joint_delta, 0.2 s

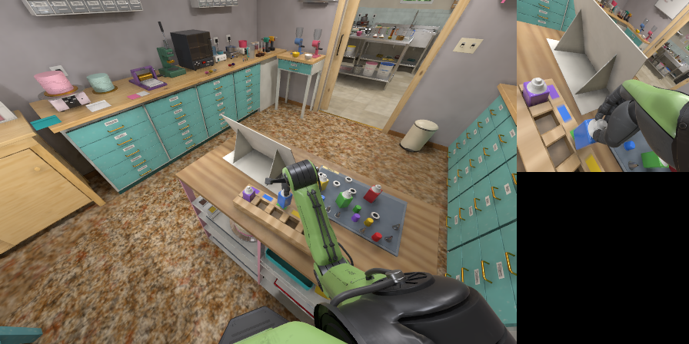R joints 15 15 126 -107 23, 488 -247 160, 0 0 -100, 92 -39 0, 15, tips 15 29 124, 24 58 125, 6 59 125, -10 43 56. Torso joints 765. Base. Head -17 46. Camera 127 -24 682, 66 -21 -72, -30 -95 0

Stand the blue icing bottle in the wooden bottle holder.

R507449499510418485t502517495i499492497m500490495r500500500 B500500500
